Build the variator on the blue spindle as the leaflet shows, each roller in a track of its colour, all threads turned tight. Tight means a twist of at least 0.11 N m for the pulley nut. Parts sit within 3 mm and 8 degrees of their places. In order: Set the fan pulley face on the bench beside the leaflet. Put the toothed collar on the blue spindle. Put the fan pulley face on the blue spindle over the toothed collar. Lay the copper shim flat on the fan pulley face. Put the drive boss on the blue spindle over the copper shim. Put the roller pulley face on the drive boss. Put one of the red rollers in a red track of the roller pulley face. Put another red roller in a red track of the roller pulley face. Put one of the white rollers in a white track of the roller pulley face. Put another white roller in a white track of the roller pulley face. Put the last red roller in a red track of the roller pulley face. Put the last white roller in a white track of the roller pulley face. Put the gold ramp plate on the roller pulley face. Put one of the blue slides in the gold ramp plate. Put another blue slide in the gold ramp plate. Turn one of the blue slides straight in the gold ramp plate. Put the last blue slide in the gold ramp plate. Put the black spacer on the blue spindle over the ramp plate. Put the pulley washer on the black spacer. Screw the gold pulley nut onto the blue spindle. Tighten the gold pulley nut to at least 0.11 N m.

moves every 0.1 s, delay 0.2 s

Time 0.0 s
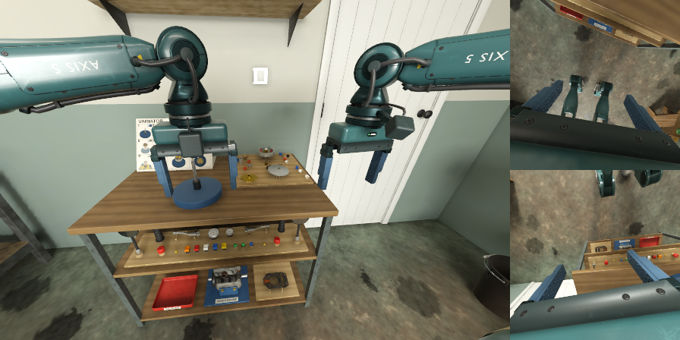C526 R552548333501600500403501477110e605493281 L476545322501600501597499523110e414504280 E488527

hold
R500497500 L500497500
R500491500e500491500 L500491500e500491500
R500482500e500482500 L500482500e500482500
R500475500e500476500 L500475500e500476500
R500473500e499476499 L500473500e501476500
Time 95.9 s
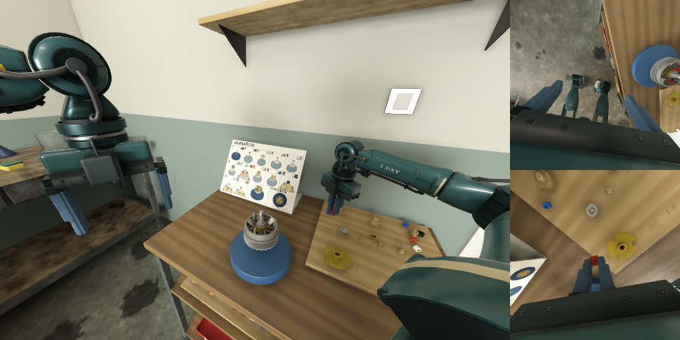C524 R565591371500600501547501412013e611545310 L448547309500600501586499552110e403505250 E470525

R452471487500497500500
R452475486500497500500
R451474487500498500500
R451474487499498500500
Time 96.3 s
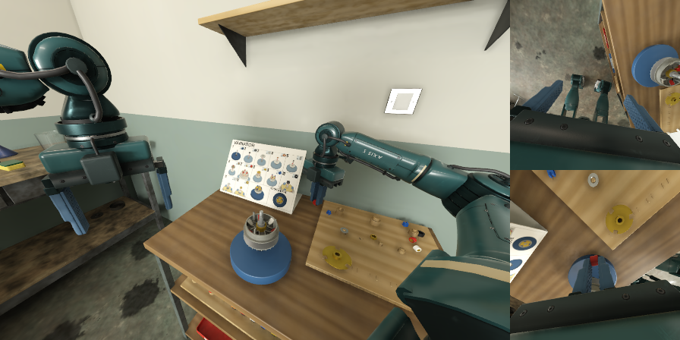C524 R547578365500600501551500414013e604543318 L448547309500600501586499552110e403505250 E470525

R451475487499497500500
R451476487500497500500e466486522
R450481487500497500500e466477518
R448488486e465474515
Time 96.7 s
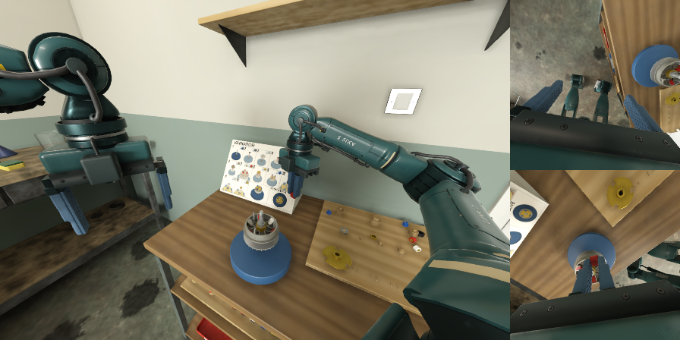C524 R526568360500600500554500416013e592541328 L448547309500600501586499552110e403505250 E470525

R451504487500498500500e468480512
R459524489e476493509
R471541493500498501500
R483551496
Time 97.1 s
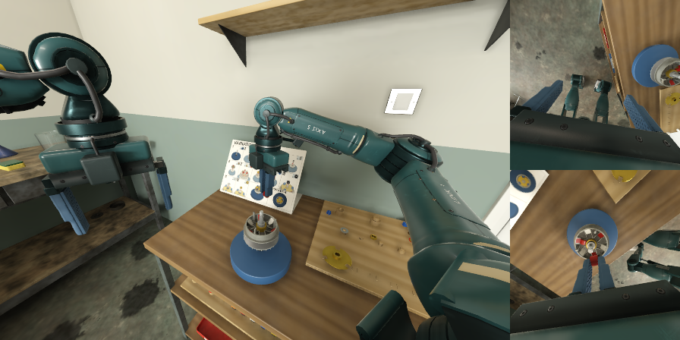C524 R506566354501600501556500417013e577532334 L448547309500600501586499552110e403505250 E470525

R493548498
R498538499
R500523500500500500500
hold
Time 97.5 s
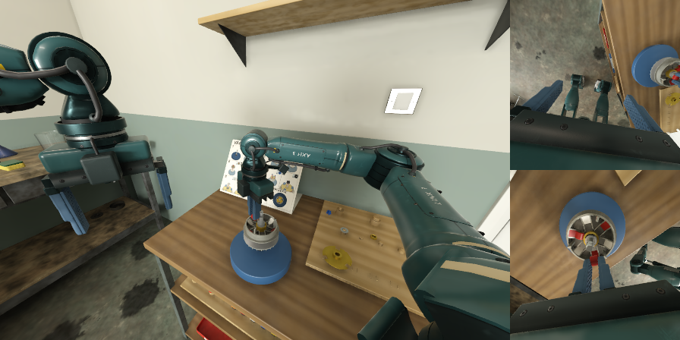C524 R499585352500600501558501418013e573536336 L448547309500600501586499552110e403505249 E470525

hold
R500500500
R500500500
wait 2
R500501501499501500500
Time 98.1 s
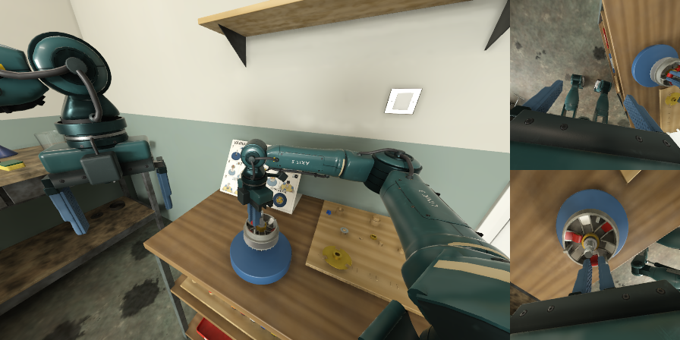C524 R499589352500600501558500418013e574539336 L448547309500600501586499552110e403505249 E470525

R500504502
R499510502
R499515501
R500515500
R501512499
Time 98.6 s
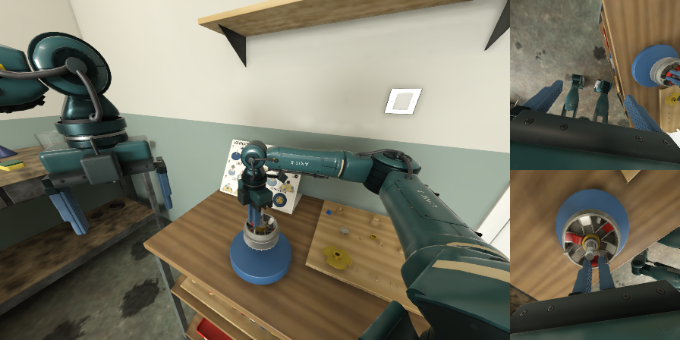C524 R499591352500600500557499418013e573540337 L448547309500600501586499552110e403505249 E470525

R500506500
R500502500
hold
hold
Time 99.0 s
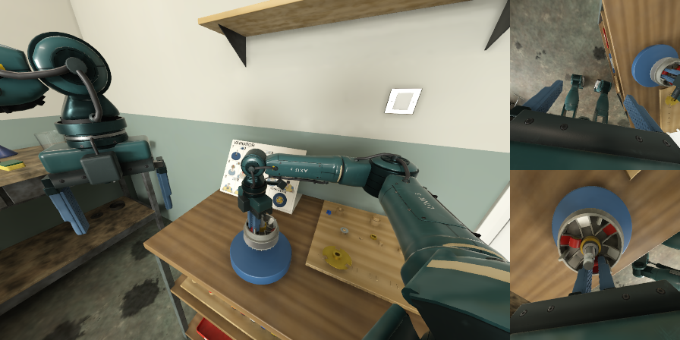C524 R499596352500600500557500418013e573542337 L448547309500600501586499552110e403505249 E470525

R500500500500500500510
R500500500500500500503
R500492500
R500479500
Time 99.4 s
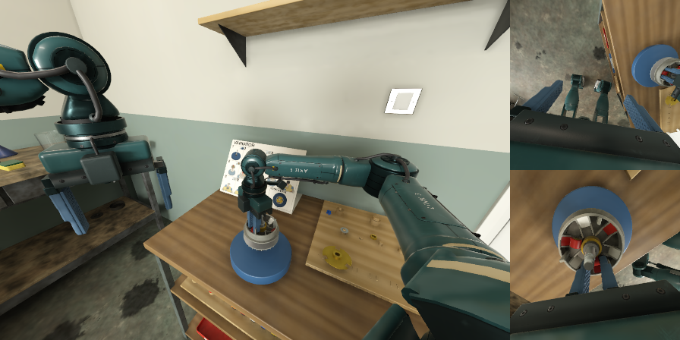C524 R499596352500600500557500418022e574542337 L448547309500600501586499552110e403505249 E470525

R499463500
R500451500
R510454497e505481496
R527468494500502500500e524487489
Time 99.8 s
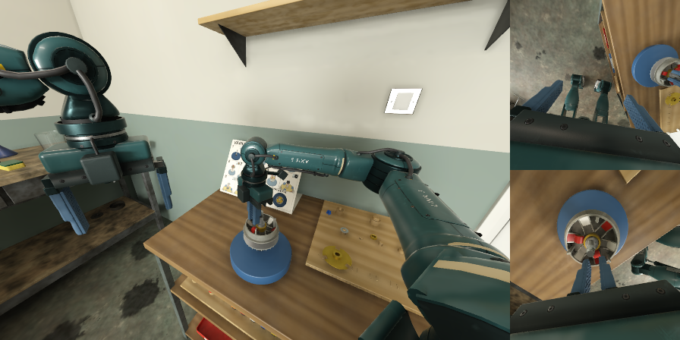C524 R499585352500600500557500418016e573539337 L448547309500600501586499552110e403505249 E470525

R542488491500503500500
R550505489499503501500
R553515489499503500500
R554518489500504500500
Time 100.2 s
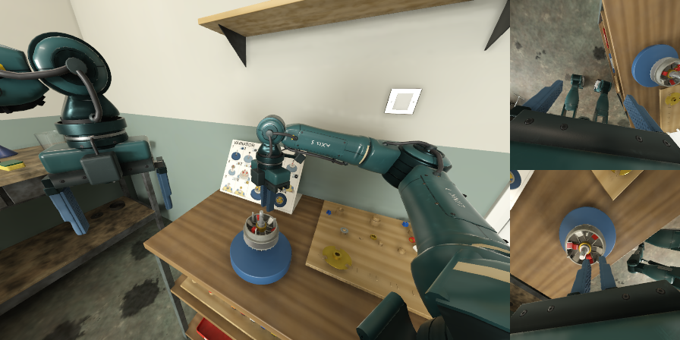C524 R512574350500600500555500416016e581534333 L448547309500600501586499552110e403505250 E470525

R553518489500504500500
R553517488500503500500
R553517489500503500500
R553518489500503499500
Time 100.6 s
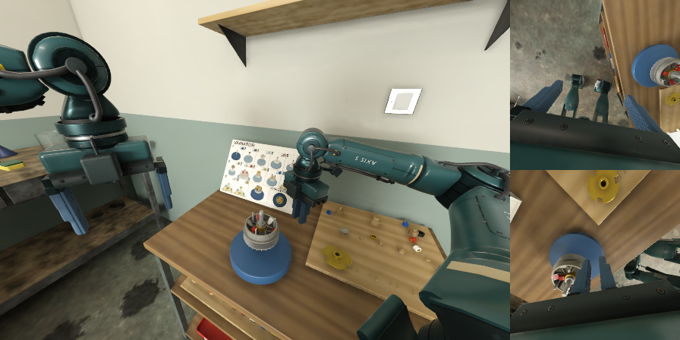C524 R534581346499600500550500413016e601540320 L448547309500600501586499552110e403505249 E470525

R553518489500504499500
R552517489500504500500
R553517489500504500500e521511449
R553518489500503500500
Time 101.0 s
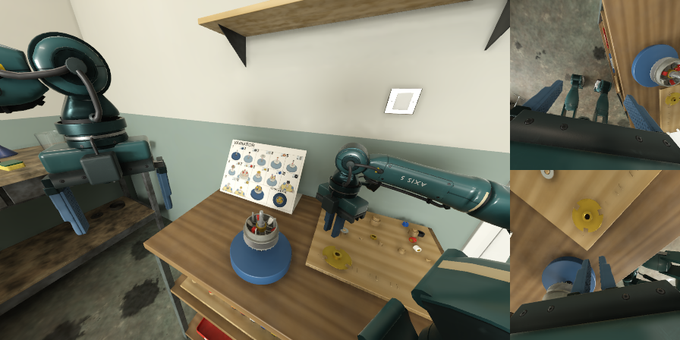C524 R557588342500600500546500411016e617545301 L448547309501600501586499552110e403505249 E470525

R553518490500503500500
R553518490500504499500
R553517490500504499500
R554517490500504500500e503506460
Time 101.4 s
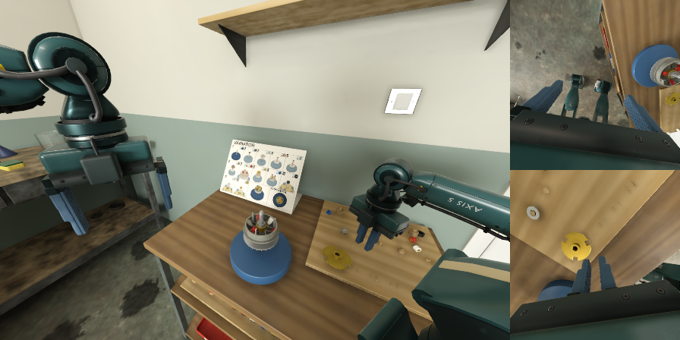C524 R579596338499600500541500409016e625549280 L448547309500600501586499552110e403505250 E470525

R554517489500503500500
R553518490501503500500
R553518490501504499500
R554518490501504499500e498503479
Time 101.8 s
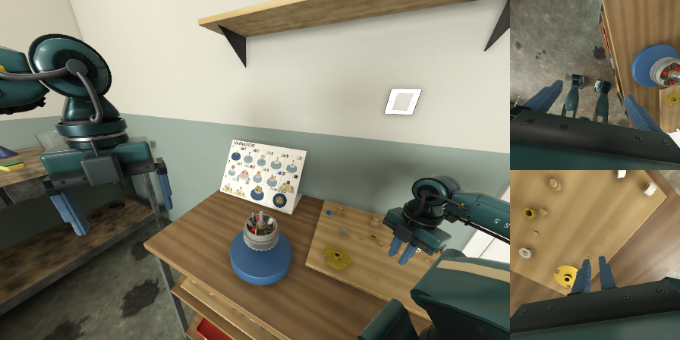C524 R601603334499600499537500407016e626551264 L448547309500600501586499552110e403505250 E470525

R554517489500504499500e498504484
R553517489500503500500e498505488
R545516491500503499500e499502494
R532515494e499504496
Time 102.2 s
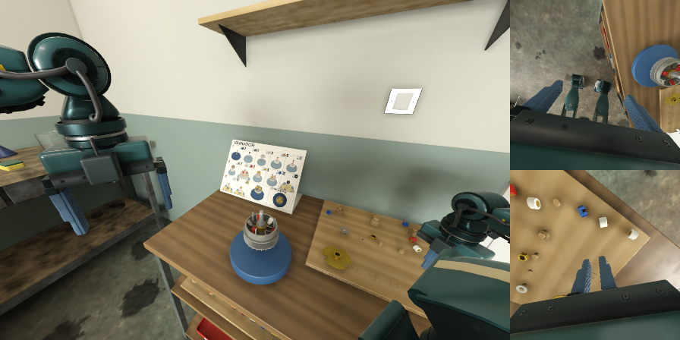C524 R624610329500600499532500405016e626551255 L448547309500600501586499552110e403505249 E470525

R518511497500501499500e500502500
R508505499
R502501500
hold
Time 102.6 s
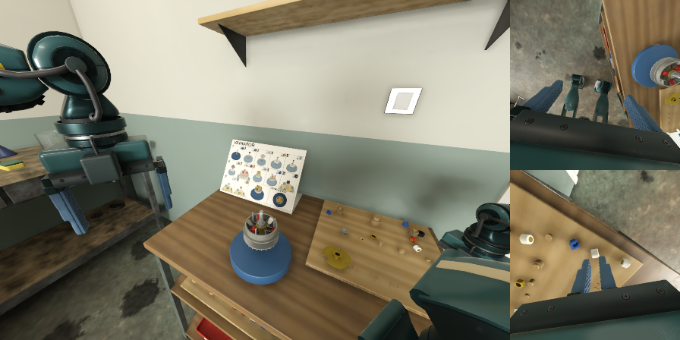C524 R636615327500600499529499404016e626552253 L448547309500600501586499552110e403505249 E470525

hold
hold
R500507500501499500506
R499514499501498500500
R500516499
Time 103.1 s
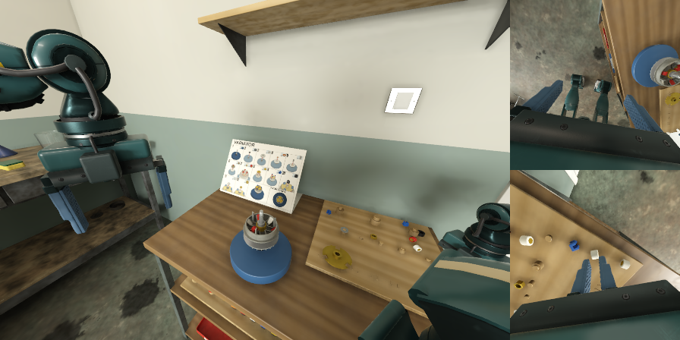C524 R636615327500600499529499404016e626552253 L448546309500600501586499552110e403505249 E470525

R500513500
R500507500
hold
hold
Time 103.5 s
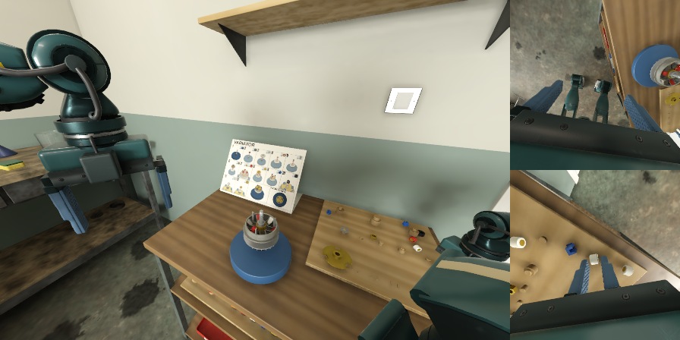C524 R636621327500600500531500405022e626553253 L448546309500600501586499552110e403505249 E470525

R499500500500500500487
hold
hold
hold
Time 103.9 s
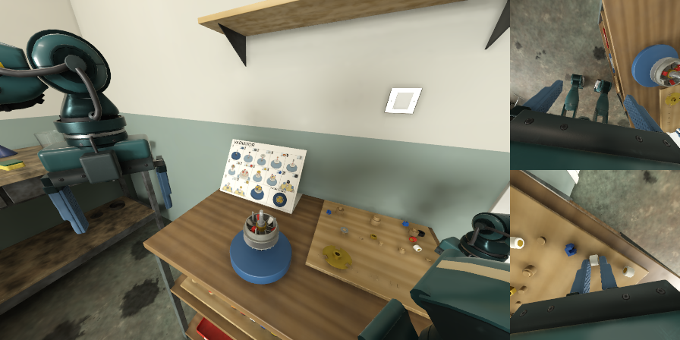C524 R636621327500600500531500405014e626553253 L448546309500600501586499552110e403505249 E470525

R499499500500499500500
R494490501500498500494
R485480503500495500500e500497499
R468478506500491500500e500498500
R453481509500486500500e501497505
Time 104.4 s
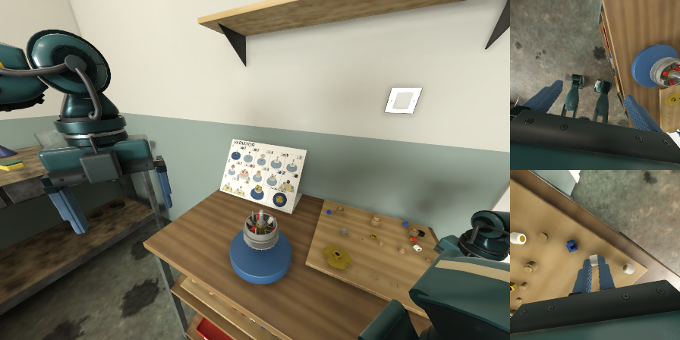C524 R634618327500600500533500406013e626552253 L448546309500600501586499552110e403505249 E470525

R445484510500484500500e502496511
R444484510500483501500e502498516
R444484510500483501500e502498521
R444483510500483501500e501497528
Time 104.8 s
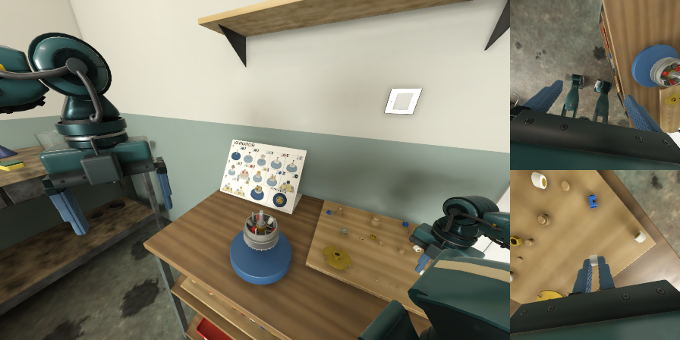C524 R612610331500600501554500416013e626551256 L448547309500600501586499552110e403505249 E470525

R445484510499484500500e501498532
R445484510500484500500
R445484510500483500500
R445483510500483500500
